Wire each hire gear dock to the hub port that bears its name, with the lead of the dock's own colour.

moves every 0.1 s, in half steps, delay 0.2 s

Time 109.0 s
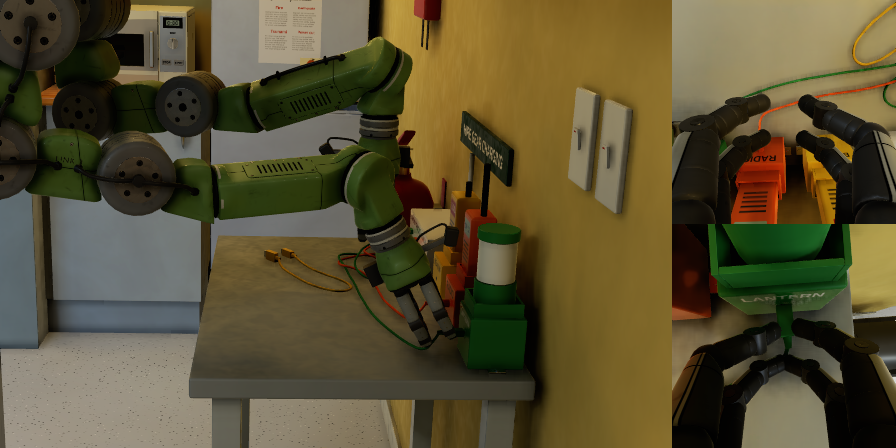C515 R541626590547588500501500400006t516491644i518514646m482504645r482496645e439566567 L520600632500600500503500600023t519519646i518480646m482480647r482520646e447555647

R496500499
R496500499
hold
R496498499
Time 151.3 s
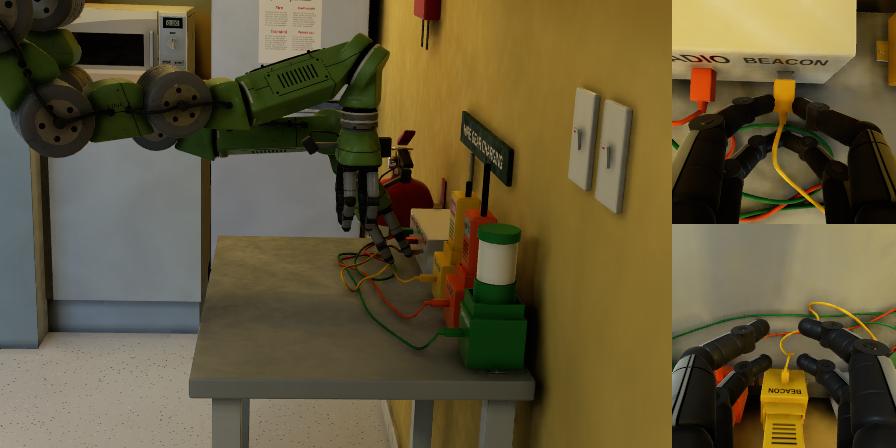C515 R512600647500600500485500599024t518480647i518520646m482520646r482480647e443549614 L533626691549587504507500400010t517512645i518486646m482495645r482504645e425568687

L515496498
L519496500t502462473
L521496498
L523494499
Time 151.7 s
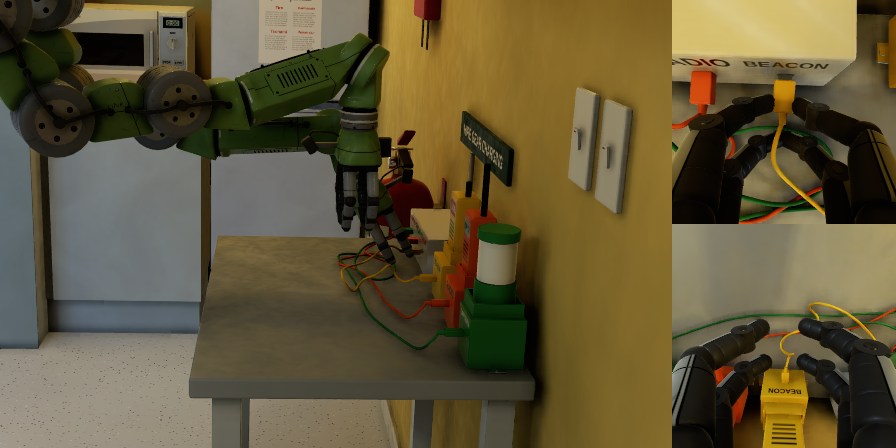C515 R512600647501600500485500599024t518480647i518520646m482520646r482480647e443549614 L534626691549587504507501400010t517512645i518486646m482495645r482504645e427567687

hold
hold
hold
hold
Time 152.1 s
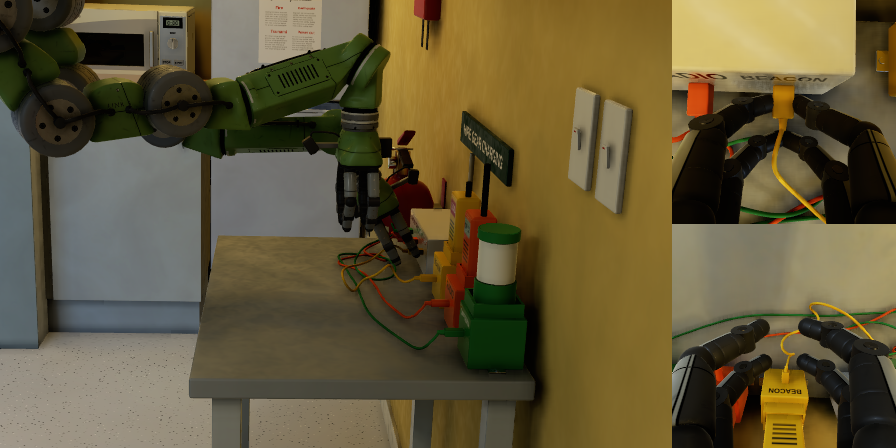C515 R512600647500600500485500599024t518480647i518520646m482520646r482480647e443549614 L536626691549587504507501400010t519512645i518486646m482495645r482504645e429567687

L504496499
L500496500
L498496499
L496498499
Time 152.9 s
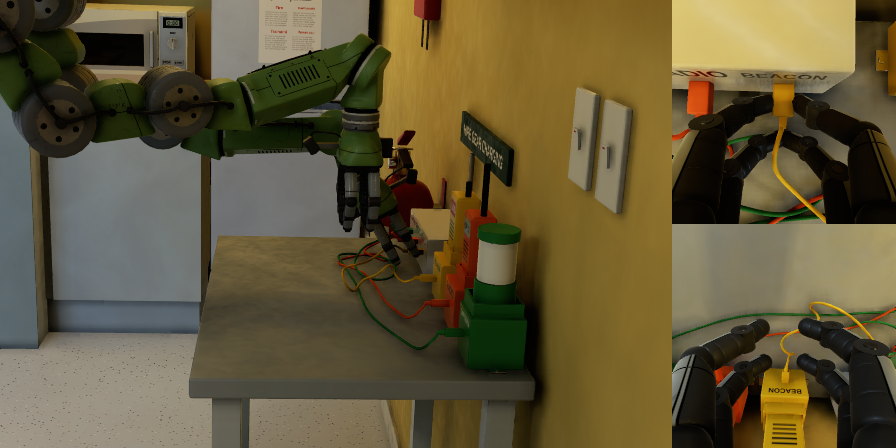C515 R513600647500600500485500599024t518480647i518520646m482520646r482480647e443549614 L536626691549587504507500400010t520512645i518486646m482495645r482504645e427567687

Lt499470482i500544469m500541467r500460467
Lt500489496i500518493m500516492r500484492
Lt500501500i500500501m500500501r500500501
L498498499t500501500i500499500m500499500r500501500
Lt500501499i500499499m500499499r500501499
Lt500501499i500499499m500499499r500501499
Lt500505500i500495500m500494500r500506500
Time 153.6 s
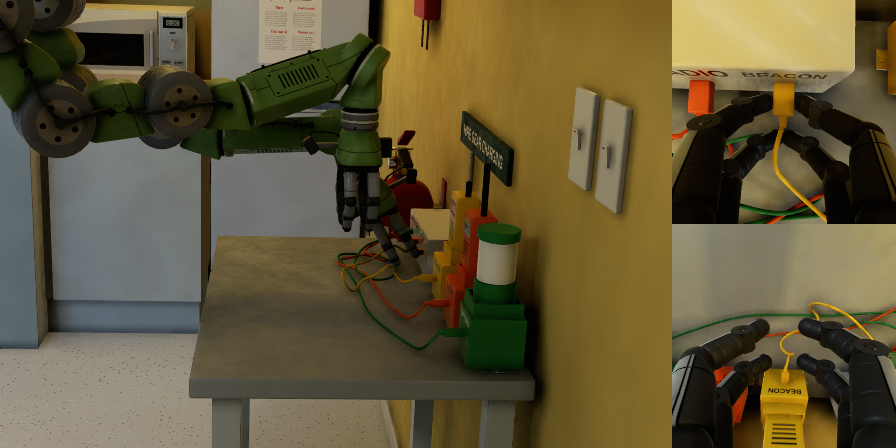C515 R512600647500600500485500599024t518480647i518520646m482520646r482480647e443549614 L536626691549587504507500400016t519515645i518483647m482492646r482506646e428567687

Lt499510501i500493500m500487500r500514500
Li500495500m500488501r500513501
Lt499504501i500498500r500510501
Lt500499501m500496501
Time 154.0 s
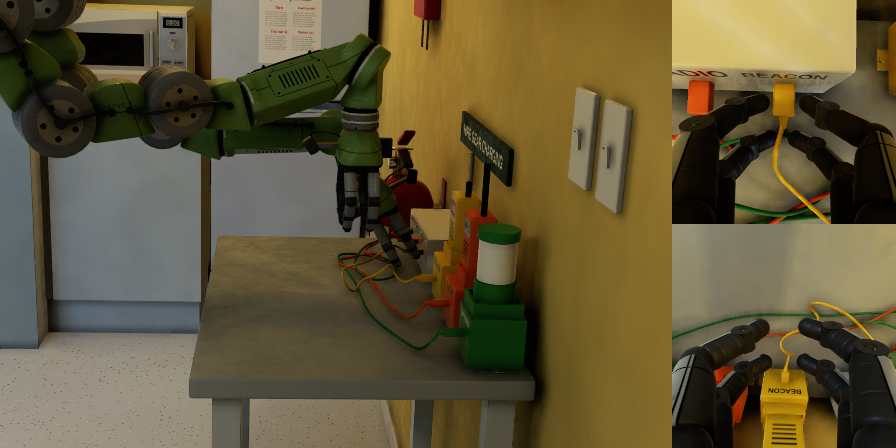C515 R513600647500600500485500599024t518480647i518520646m482520646r482480647e443549614 L536626691549587504507500400030t519524646i518478647m482482646r482517646e428567687

Lt500497501m500498500
hold
L496494499
L492490498
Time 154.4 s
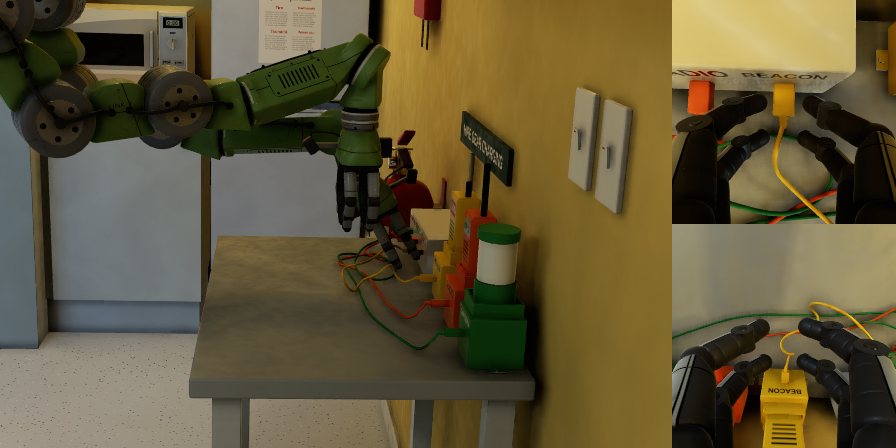C515 R512600647500600500485500599024t518480647i518520646m482520646r482480647e443549614 L536626691549587504507500400029t519522647i518477647m482479647r482521647e428567687

L484478497
L478468497501500503500
L471454497500500506500
L465444497499500510500
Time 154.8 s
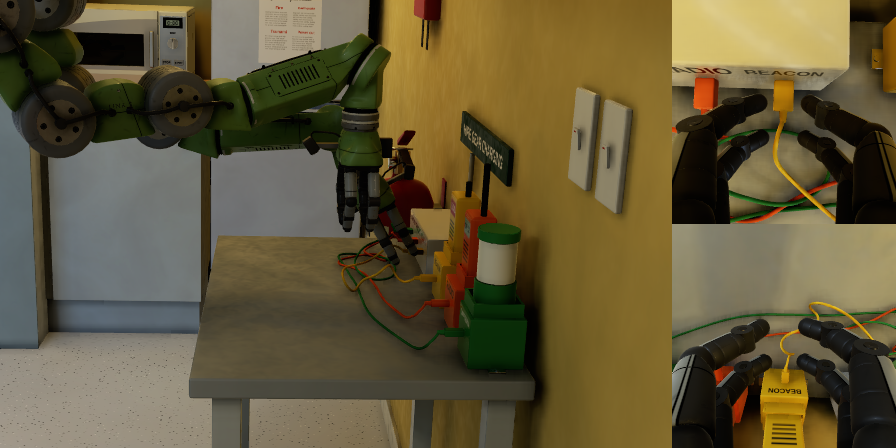C515 R513600647500600500485500599024t518480647i518520646m482520646r482480647e443549614 L534623691549587504507501400028t519522647i518477647m482478647r482521647e425567687

L465444497500500515500
L467450498501500517500
L475462498500500515500
L482474498499500510500
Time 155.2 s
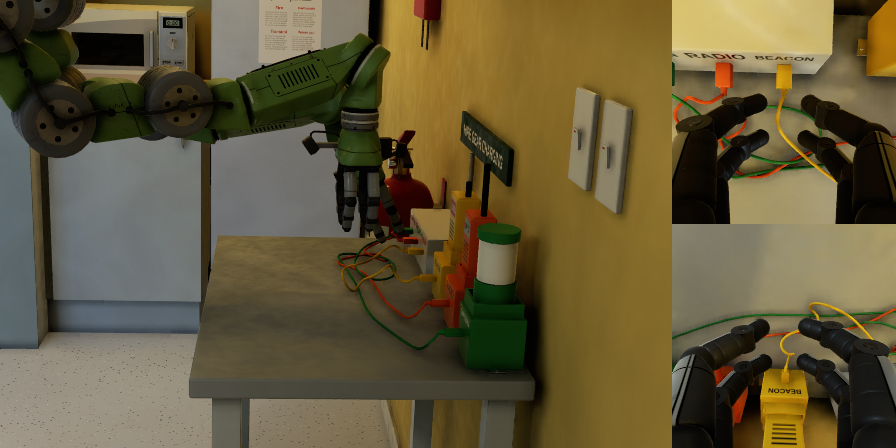C515 R512600647500600500485500599024t518480647i518520646m482520646r482480647e443549614 L527612690541591504507501400028t519522647i518477647m482478647r482521647e424562687

L490488499500500506500
hold
hold
hold
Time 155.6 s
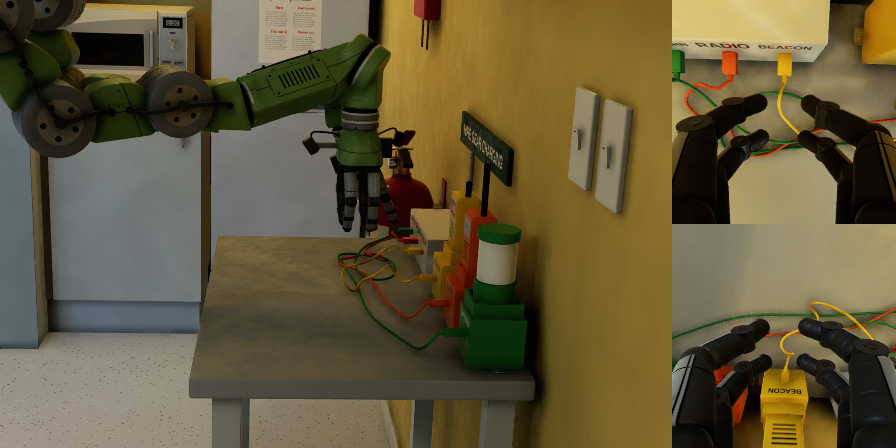C515 R513600647500600500485500599024t518480647i518520646m482520646r482480647e443549614 L525609690537593503507501400028t519522647i518477647m482478647r482521647e424560687

hold
hold
hold
hold
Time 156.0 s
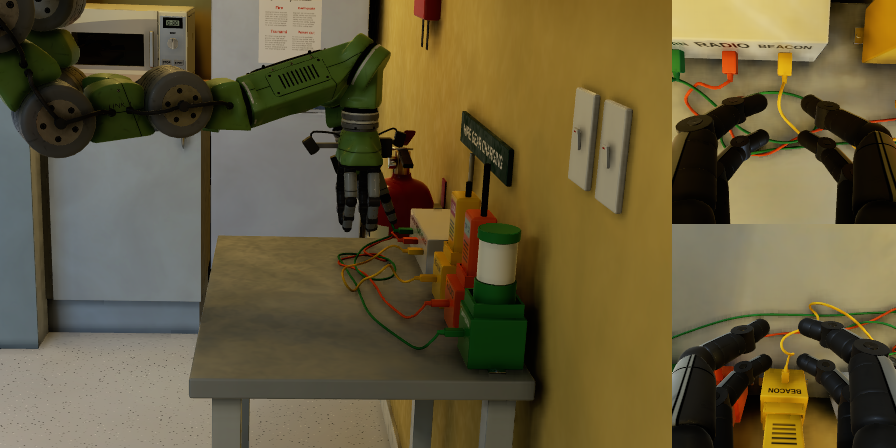C515 R513600647500600500485500599024t518480647i518520646m482520646r482480647e443549614 L525609690537593504507501400028t519522647i518477647m482478647r482521647e424560687

hold
hold
hold
hold
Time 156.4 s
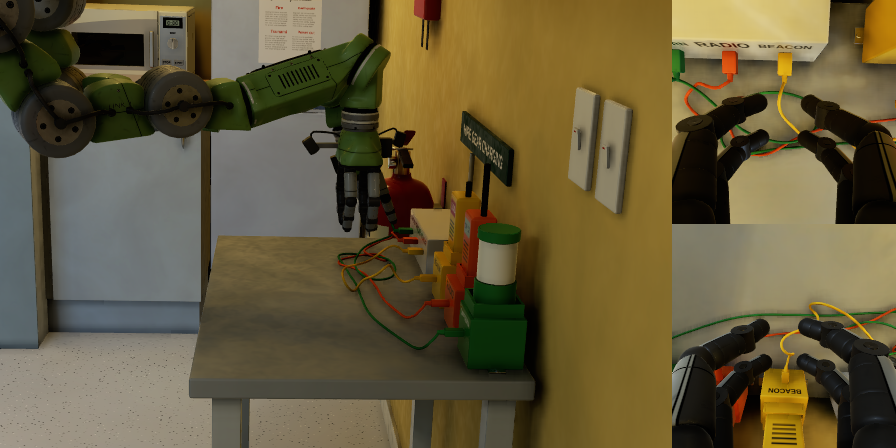C515 R512600647500600500485500599024t518480647i518520646m482520646r482480647e443549614 L525609690537593504507501400028t519522647i518477647m482478647r482521647e424560687

done
